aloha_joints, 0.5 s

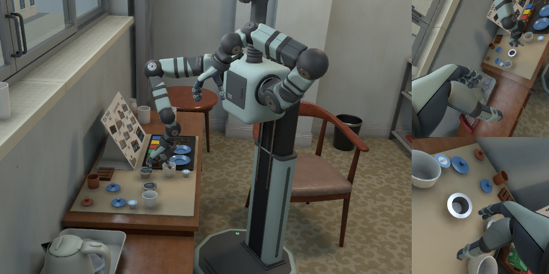R joints 88 33 40 117 52 46 18, 358 -225 734, -19 10 -98, 86 -47 -22, 77, tips 12 -5 105, 20 84 106, 5 84 105, -8 34 55. L joints 158 53 74 127 67 -42 -51, 333 158 1200, -12 13 -98, -64 75 18, 70, tips 13 2 105, 17 -81 105, 3 -81 105, -11 -81 102. Torso joints 754. Base. Camera 1013 1326 1678, -45 -79 -42, -88 48 4
[2.751, 0.919, 1.288, 2.208, 1.177, -0.736, -0.893, 0.87, 0.013, 0.002, 0.105, 0.017, -0.081, 0.105, 0.003, -0.081, 0.105, -0.011, -0.081, 0.102, 1.527, 0.583, 0.706, 2.048, 0.906, 0.811, 0.323, 0.95, 0.012, -0.005, 0.105, 0.020, 0.084, 0.106, 0.005, 0.084, 0.105, -0.008, 0.034, 0.055, 0.754, 0.000, 0.000, 0.000]

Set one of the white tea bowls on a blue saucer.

[2.751, 0.919, 1.288, 2.209, 1.177, -0.736, -0.893, 0.88, 0.012, 0.003, 0.105, 0.017, -0.081, 0.105, 0.004, -0.081, 0.105, -0.010, -0.081, 0.102, 1.512, 0.366, 0.676, 1.879, 0.688, 0.874, -0.016, 0.95, 0.012, -0.005, 0.105, 0.020, 0.084, 0.106, 0.005, 0.084, 0.105, -0.008, 0.034, 0.055, 0.754, 0.000, 0.000, 0.000]
